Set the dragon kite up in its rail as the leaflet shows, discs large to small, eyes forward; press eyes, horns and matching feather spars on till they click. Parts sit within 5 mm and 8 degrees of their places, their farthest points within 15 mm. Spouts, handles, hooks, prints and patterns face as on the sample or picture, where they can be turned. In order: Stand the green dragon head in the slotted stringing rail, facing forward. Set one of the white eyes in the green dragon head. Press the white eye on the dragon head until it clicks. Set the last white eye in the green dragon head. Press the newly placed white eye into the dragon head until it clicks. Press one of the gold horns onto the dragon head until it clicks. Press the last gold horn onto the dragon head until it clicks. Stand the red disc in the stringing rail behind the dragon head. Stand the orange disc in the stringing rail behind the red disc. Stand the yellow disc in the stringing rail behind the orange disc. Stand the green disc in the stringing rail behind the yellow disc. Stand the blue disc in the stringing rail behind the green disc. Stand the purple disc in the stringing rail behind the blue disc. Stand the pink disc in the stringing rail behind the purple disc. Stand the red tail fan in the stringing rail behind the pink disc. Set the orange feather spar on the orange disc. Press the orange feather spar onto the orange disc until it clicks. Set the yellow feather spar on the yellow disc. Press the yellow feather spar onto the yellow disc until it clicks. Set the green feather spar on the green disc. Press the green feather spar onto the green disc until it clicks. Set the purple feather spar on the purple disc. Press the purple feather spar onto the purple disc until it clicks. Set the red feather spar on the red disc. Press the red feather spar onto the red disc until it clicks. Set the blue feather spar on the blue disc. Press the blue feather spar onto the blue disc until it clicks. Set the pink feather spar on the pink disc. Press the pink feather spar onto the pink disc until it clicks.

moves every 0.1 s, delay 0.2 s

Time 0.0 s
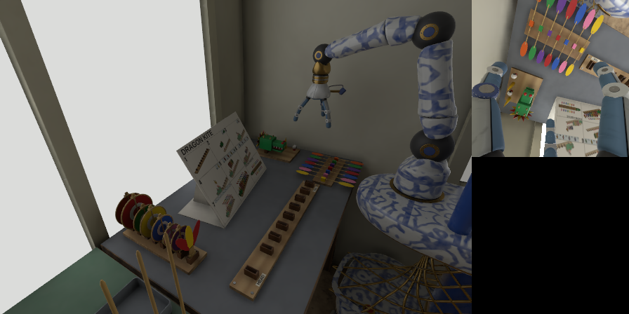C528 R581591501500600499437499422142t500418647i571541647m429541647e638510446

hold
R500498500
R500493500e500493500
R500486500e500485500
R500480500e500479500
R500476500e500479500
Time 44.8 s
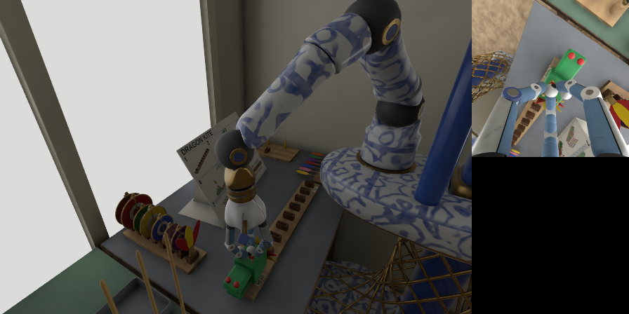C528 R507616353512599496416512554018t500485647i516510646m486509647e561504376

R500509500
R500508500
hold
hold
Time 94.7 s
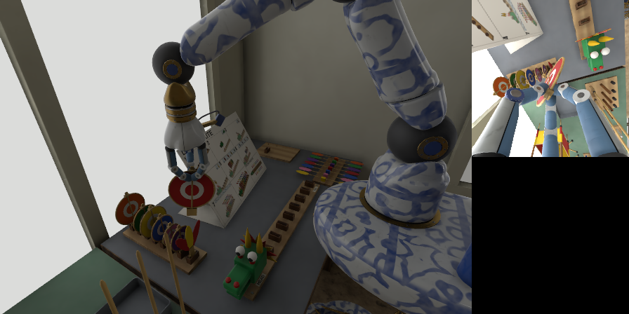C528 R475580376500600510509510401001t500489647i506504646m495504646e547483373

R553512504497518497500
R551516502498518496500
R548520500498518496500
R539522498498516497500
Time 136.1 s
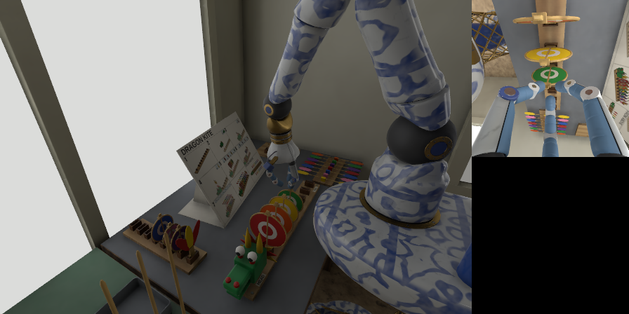C528 R535610413516598505457502590021t500481647i516509646m484509647e551481371

R446496488500508503500
R445499486500508504500
R445501486500509504500
R446502485500509504500
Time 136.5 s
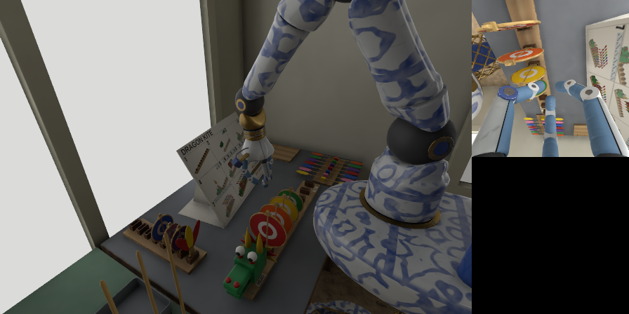C528 R514606409514599504468501595021t500481646i516509646m484509647e545485367

R445503484500509504500
R446503484500508504500
R446504484500508505500
R446505483500509505500
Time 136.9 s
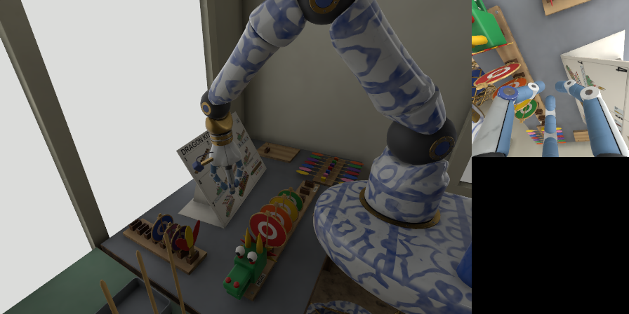C528 R491607402510599503480499598021t500481646i516509646m484509647e535492363

R447505483499509504500
R446505483499508504500
R448506484500508504500
R453507484500507504500
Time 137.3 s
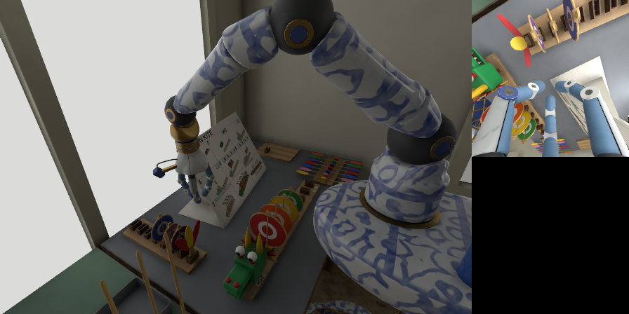C528 R468609395505600501493499600021t500481646i516509646m484509647e525503360

R460508487499506504500
R473509492
R486509496
R495505499500500501500
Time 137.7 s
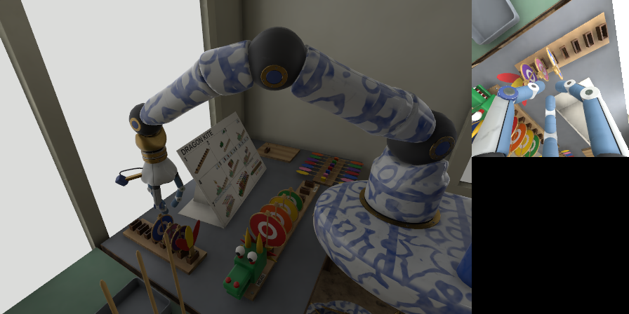C528 R447612388502600500503500600021t500481646i516509646m484509647e516517360

R499502501
hold
hold
hold
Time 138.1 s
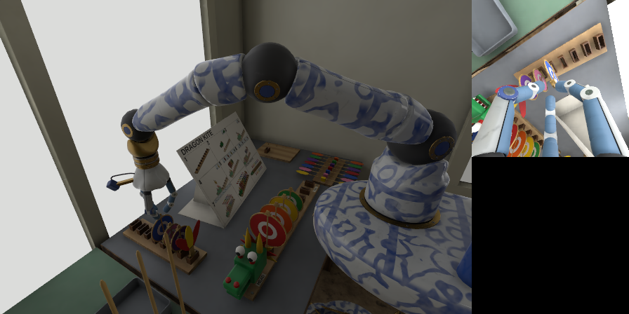C528 R444614387500600500504500600021t500481646i516509646m484509647e514521361

hold
hold
R500499501
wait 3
R501506501
R501513502500499500500
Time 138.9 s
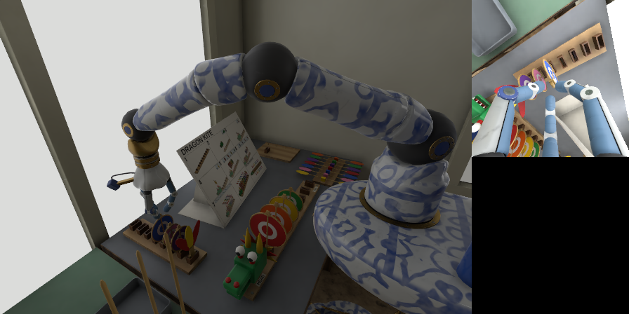C528 R444614387500600500504500600021t500481646i516509646m484509647e515521361

R500516502
R500517501
R500515500
R500511499
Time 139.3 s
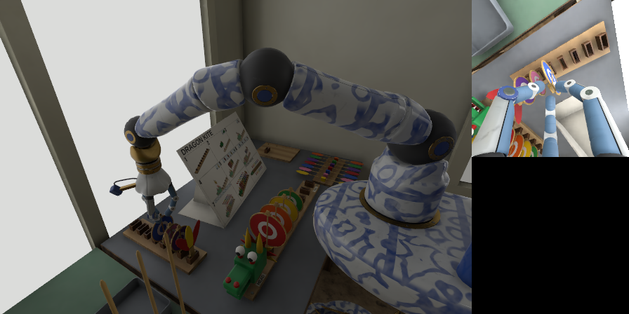C528 R444620388500600500503500600021t500481646i516509646m484509647e514523361

R500506499
hold
hold
Rt500502500i498499500m503499500
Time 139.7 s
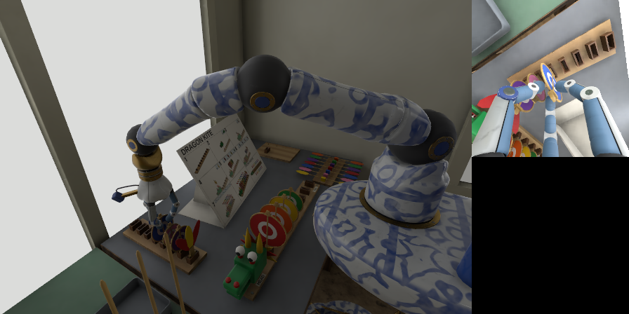C528 R444624387500600500503500600021t500481646i516509646m484509647e513525362

Rt500505500i496498500m504497500
Rm505497500
Rt500505500i496498500m505497500
Rt500505500i496498500m505497500
Rt500505500i496498500m505497500
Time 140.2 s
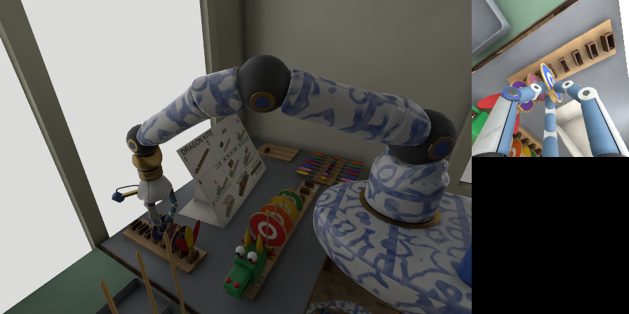C528 R444624387500600500503500600012t500485646i512507646m488507647e513525362

Rt500505500i498499500m505497499
Rt500505500i501500500m501500499
Rt500502499i496497498m504499498
Rt500504497i490494495m508497496
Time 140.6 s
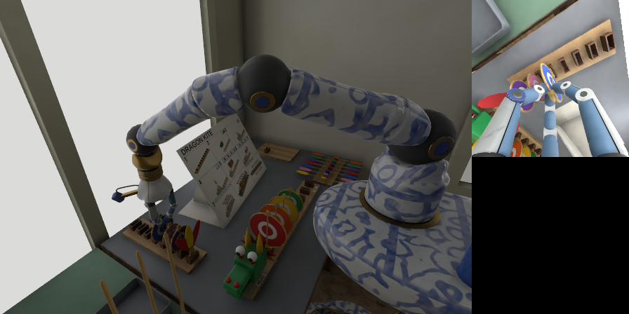C528 R444624387500600500503500600005t500490647i511506647m492504647e513525362

Rt500506495i486492492m512493493
Rm511494493
Rt500507496m510496494
hold
Ri489494494
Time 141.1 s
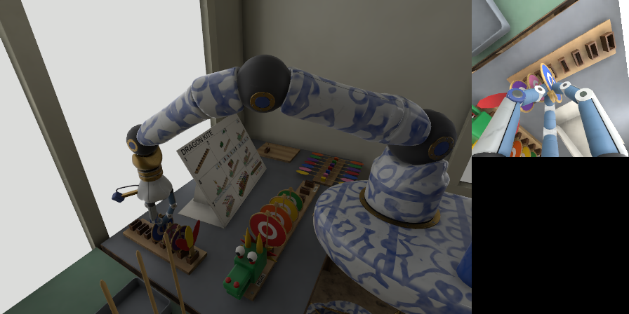C528 R444624387500600500504500600002t500491646i510505646m494502646e513525362

Rm510497495
hold
R500498500m510498495
R500492500
R500485500
R501481500
R501481501
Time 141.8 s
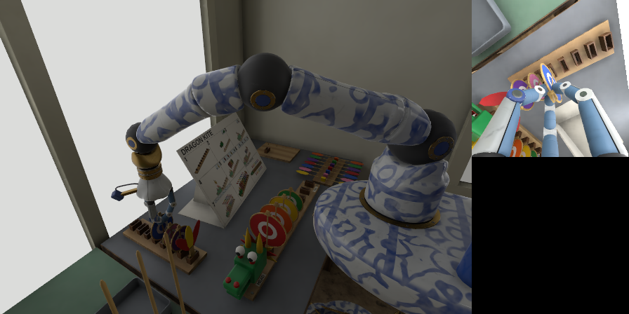C528 R444622387500600500503500600001t500492646i510506646m494502646e513525362

R501483501500501500500
R501484501500503500500
R502485502500504500500
R503486503500504500500e503494496
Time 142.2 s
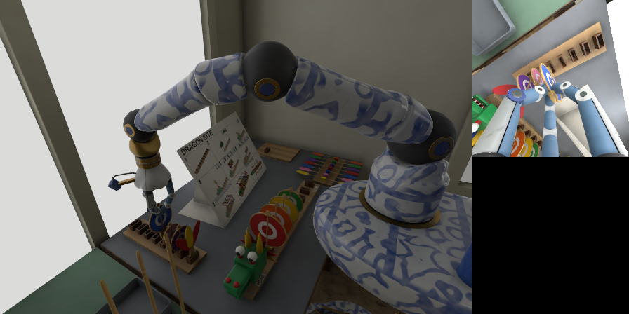C528 R444614388500600500505500600001t500492645i510506646m494502646e515520361

R505487503500505500500
R506487503500505500500
R509485506500506500500i489493494m511499495
R513484509500508499500
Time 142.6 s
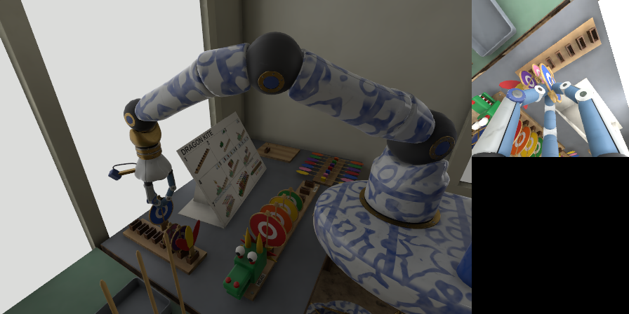C528 R446608389500600500512500599001t500492645i510506646m494502646e516517360

R519483512500510499500m510495494
R527483516500512500500
R537483520500515500500
R545484523500518500500i488494493
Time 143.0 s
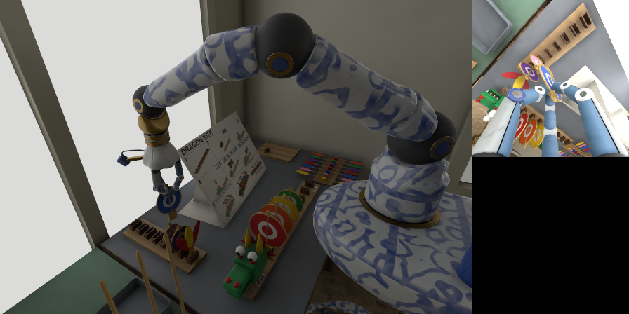C528 R452601393500600500524500597001t500492645i510505647m494502646e520511360

R549487523500519499500
R552489523500520499500
R552491522500520499500
R552492521500519499500
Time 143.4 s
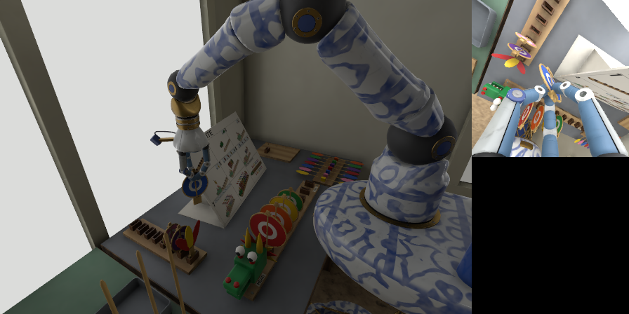C528 R471595403499600500549500587001t500492645i510505647m494502646e530498360

R553493520500519499500
R554493520500519499500e524482502
R554495519500519499500e523484502
R553496517500519499500
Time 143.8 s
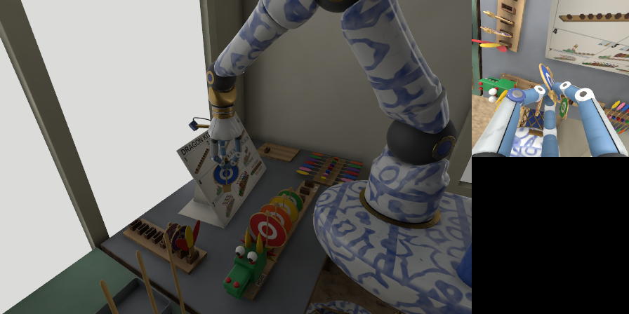C528 R494592411499600500571501570001t500492645i510505647m494502646e541487361

R555498516500520499500
R554500515500519499500i489493494
R554503514500519498500
R553507513500519498500
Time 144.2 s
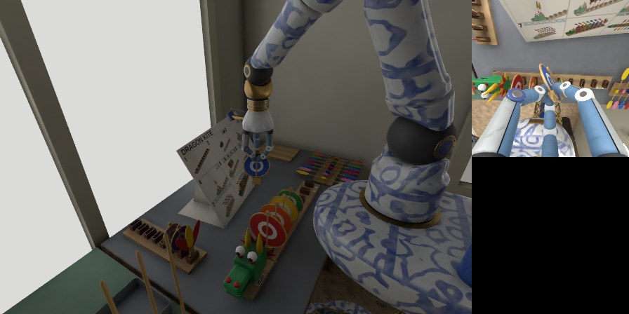C528 R517591418499600500588501547001t500492645i510505647m494502646e553480363

R545511510500516499500
R535514507501513499500
R524515505501510499500
R516514503500508499500
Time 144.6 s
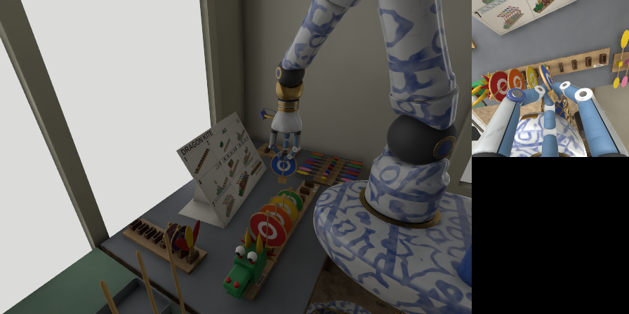C528 R537594423499600499597501523001t500492645i510505647m494502646e560476367

R511512502500506499500
R508512501500505500500
R508514501501505500500
R507517501500506500500
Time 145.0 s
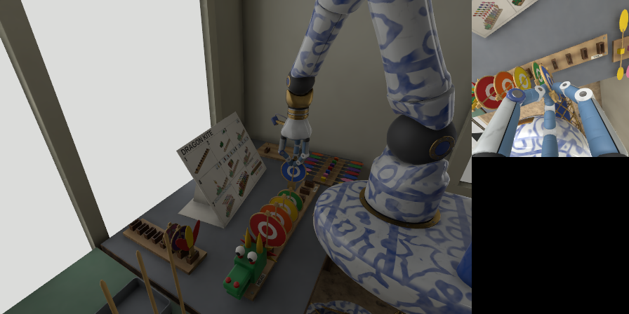C528 R544600424500600499599500512001t500492645i510505647m494502646e558478370

R505521501500508500500
R504524501500508500500
R503523500500507500500
R502520500500505500500
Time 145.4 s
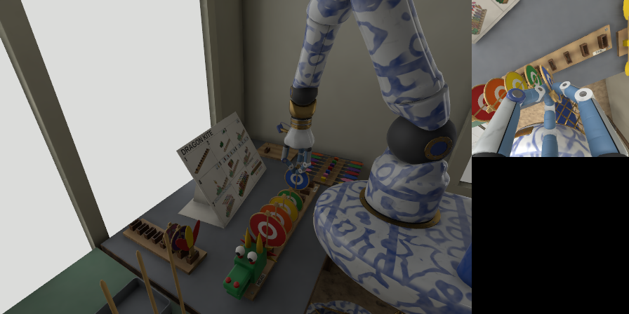C528 R547608424500600500600500502001t500492645i510505647m494502646e552480374

R501512500501503500500
hold
hold
hold
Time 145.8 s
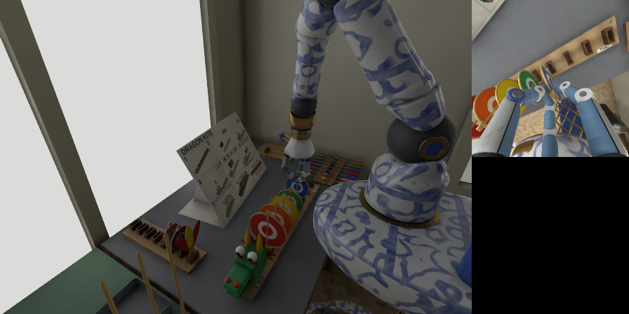C528 R548615424501600500600499495001t500492645i510505647m494502646e547485379

R499500500501500499500
R498500500503499498500
R498500501504499497500
R498501501504500497500
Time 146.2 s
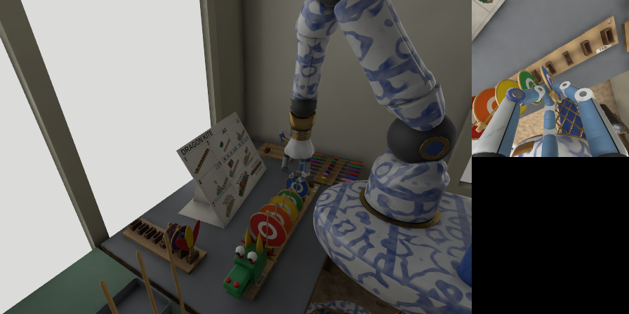C528 R547615424501600501600499495001t500492645i510505647m494502646e547485379

R498506501
R499510500
R501511500
R501511499
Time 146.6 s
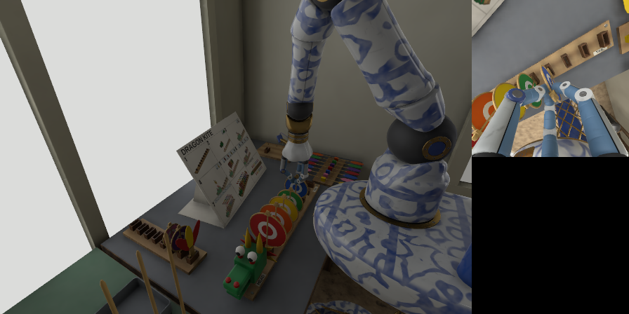C528 R547617425505600506600496495001t500492645i510505647m494502646e544486376

R500511500
R500509500
R500505500
hold
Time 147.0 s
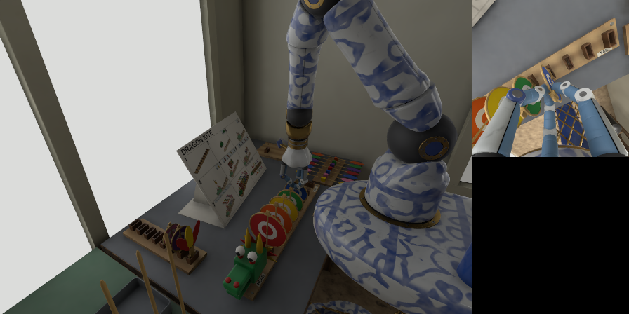C528 R547622425505600506600496495001t500492645i510505647m494502646e542488381

hold
R500500500
Rt500505498i491495495m508497496
Rt500502499i497498498m503499498
Rt500499500i501500500m499500500
Rt500499500i501501500m499501500
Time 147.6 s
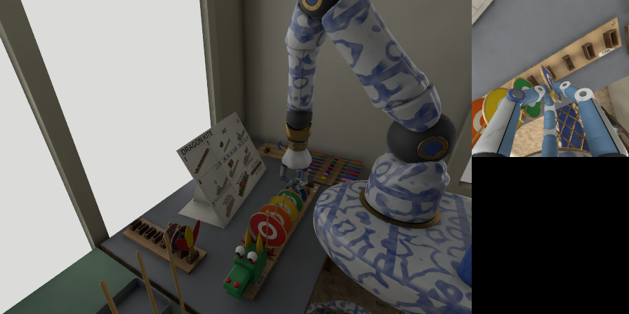C528 R547623425505600506600496495001t500492646i510505647m494502646e541489382

Rt500498500i501501500m498501500
Rt500498500i501501500m498501500
Rt500494500i504502499m494504500
Rt500493500i505503499m492505500
Ri504502500m493505501
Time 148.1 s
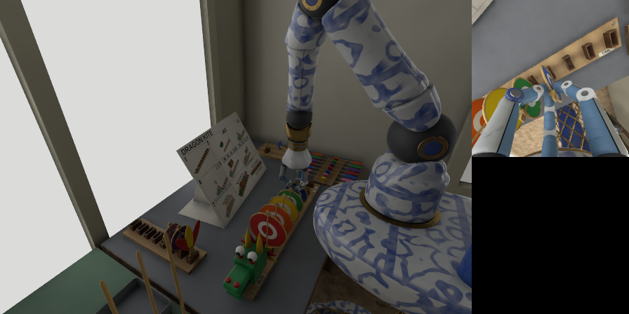C528 R547623425505600506600496495006t500489646i513507647m492503646e541489382

Rt500496501
R500498500i500501500
R500490500m499501500
R500482500i499500500m500501500
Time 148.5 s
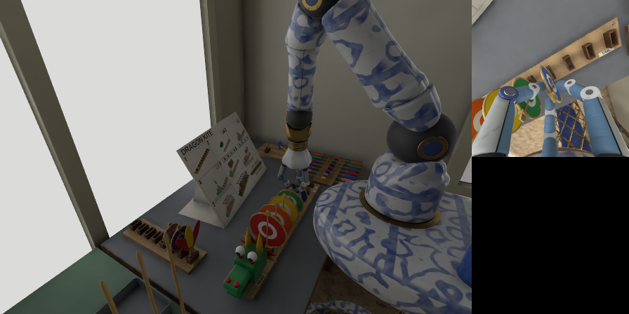C528 R547623425505600506600496495020t500482646i517509647m485508646e541489382

R500479500
R499480499
R496482497500499499500
R491484494499497498500
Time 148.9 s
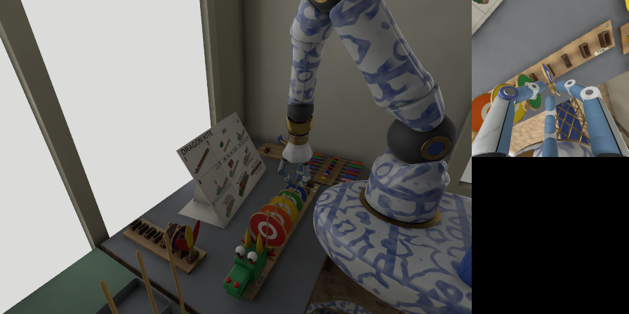C528 R547617425504600506600496495021t500481647i516509647m484509647e544486377

R481484488498496497500
R472485483497495497500
R463487478496494496500
R456490475495492496500
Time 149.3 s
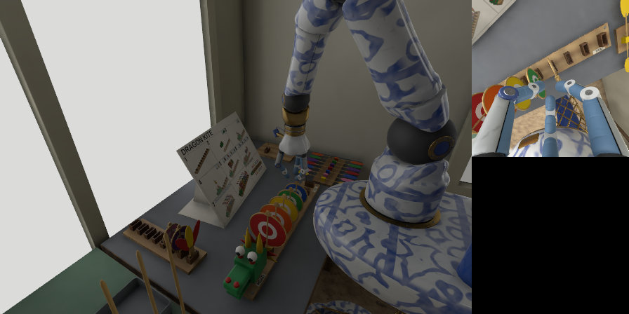C528 R543609422506600505600494499021t500481647i516509647m484509647e546484368

R452494474494492496500
R451497474494492496500
R451500474494492496500e479519486
R450502475494492496500
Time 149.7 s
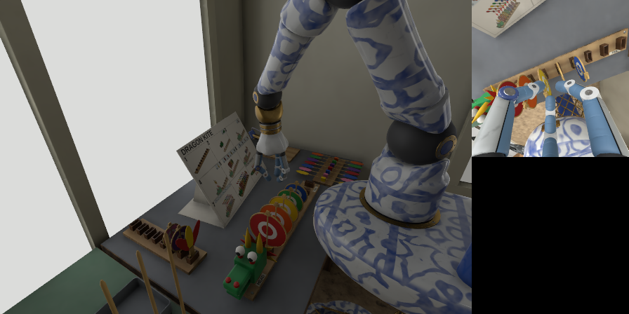C528 R525605411512599499599488510021t500481647i516509647m484509647e542487358

R449503476494492497500
R449505477494492497500
R449506477493493497500
R448507477493493498500
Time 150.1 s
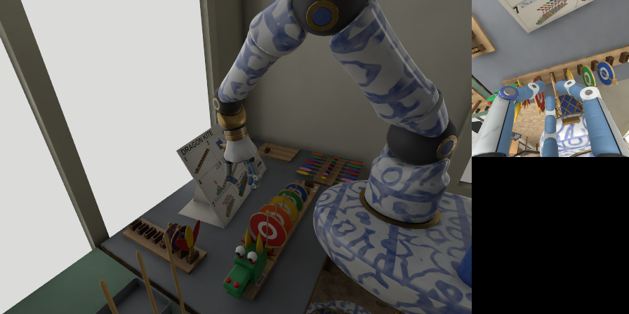C528 R504605400520598493596482523021t500481647i516509647m484509647e533496353

R449508478493493498500
R449509478493492498500
R448511479493492498500
R450512480493493498500
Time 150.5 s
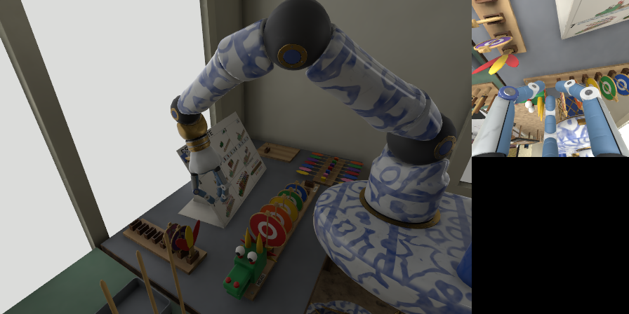C528 R482608390526596487591480535021t500481647i516509647m484509647e522508354

R459514483494495499500
R469514487495497500500
R481513492
R490511497
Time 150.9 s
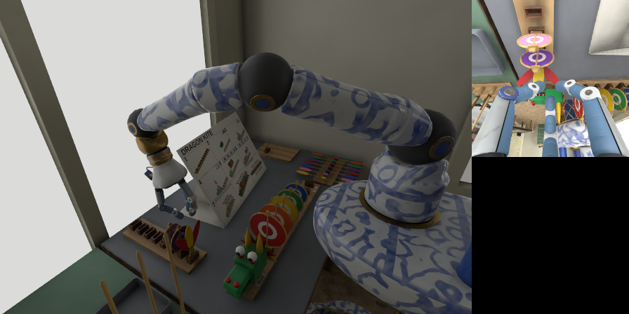C528 R462612381532593482586479546021t500481647i516509647m484509647e512526360

R496506499
R499502501
hold
hold
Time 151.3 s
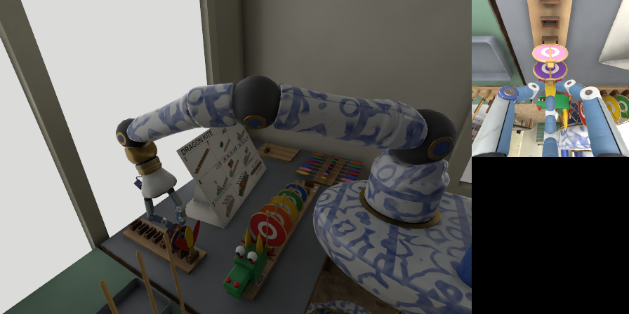C528 R457617379532593480586480548021t500481647i516509647m484509647e510534364

R499505501
R498512501499500500500
R498516501
R500517500
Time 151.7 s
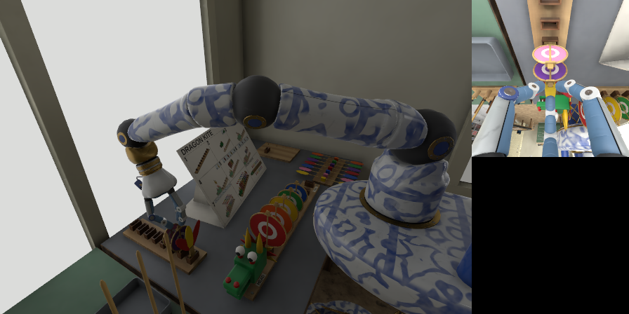C528 R457618379532593480586481548021t500481647i516509647m484509647e510534364

R500515500
R500512500
R500506500
hold
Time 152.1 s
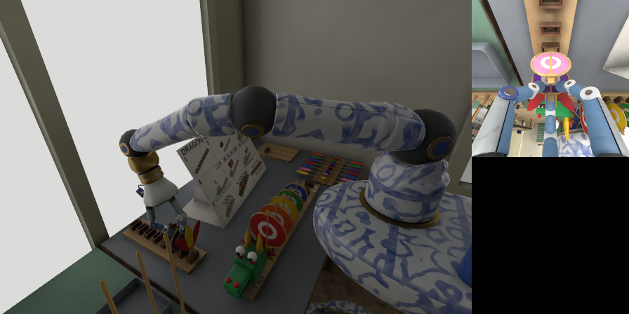C528 R457624379532592479586481548021t500481647i516509647m484509647e508539365

hold
Rt500503500i497498500m502498500
R500500500t500506500i495497500m504497500
Rm504497500
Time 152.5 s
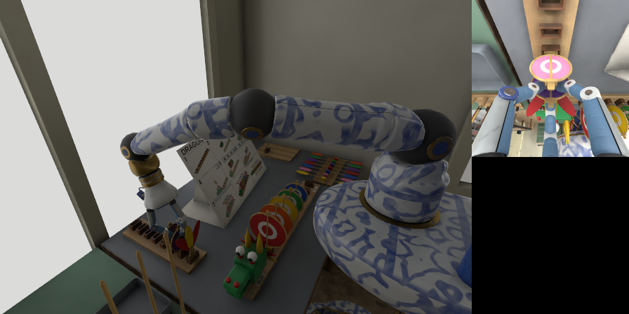C528 R457626379532592479586481548021t500481647i516509647m484509647e508540365

Rt500506500i495497500m505498500
Rt500506500i495497500m505498500
Rt500506500i495497500m501500500
Rt500506499i494497499
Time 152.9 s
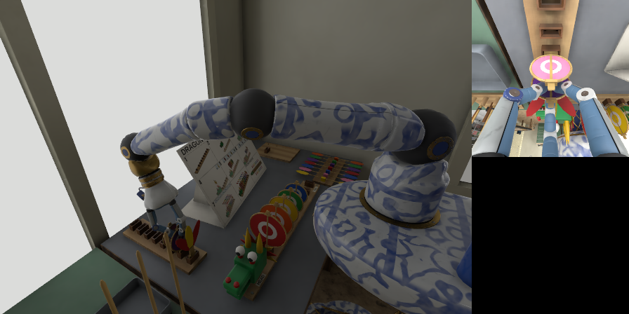C528 R456626379532592479586481548011t500487647i511507647m488507647e508540365

Rt500502499i496499498m504497498
Rt500504497i493497495m510494495
Rt500507496i490495493m514492493
Rt500508495i488494493m514492492
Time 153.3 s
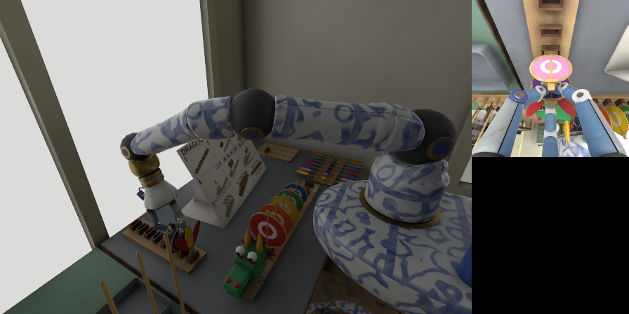C528 R456626379532592479586481548005t500492647i508504648m487508648e508540365

hold
Ri489496494
hold
hold
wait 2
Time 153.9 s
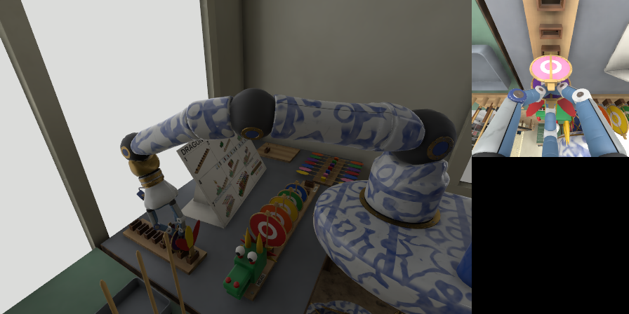C528 R456626379532593479586481548002t500493646i507502646m489507647e508540365

R501500499
hold
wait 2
R500492500
R501484500
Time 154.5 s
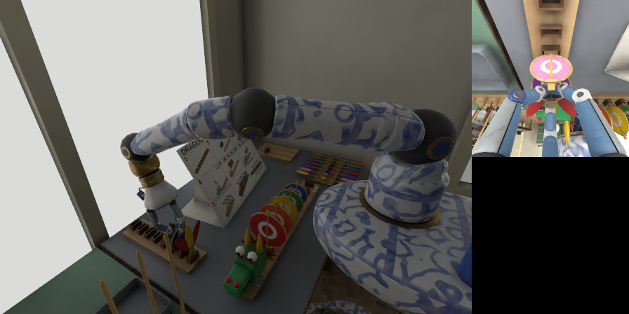C528 R457626379532593479586481548002t500493646i507502646m489507647e508540365

R501481500500499500500
R501482500500498500500
R500482502499497501500
R500480504499495502500t500506497i491497495m510494495e503489497
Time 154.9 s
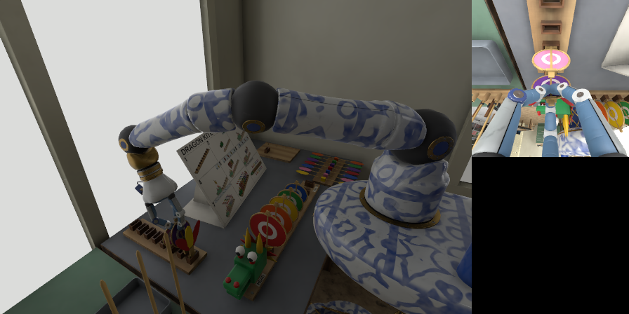C528 R457620379531593480585482549001t500493646i507502646m490506646e509536365

R501479507499494502500t500505498i493497497m508494496
R502477509499493502500
R504474516499491503500i493497496
R507472522499490504500m509495495
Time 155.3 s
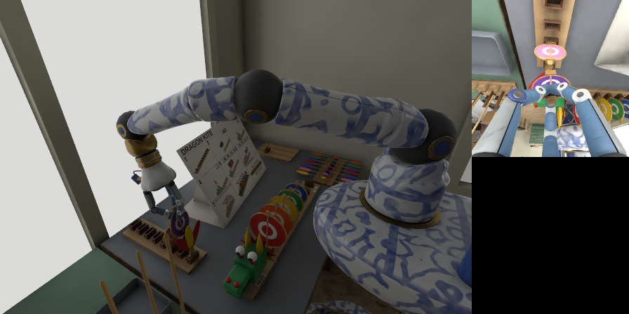C528 R457612381530593481582485555002t500492646i507502646m490506647e510531364

R513471529498488504500
R519471533498486504500
R526473536499484505500
R532476538499483505500t500506497i492497496m510494495
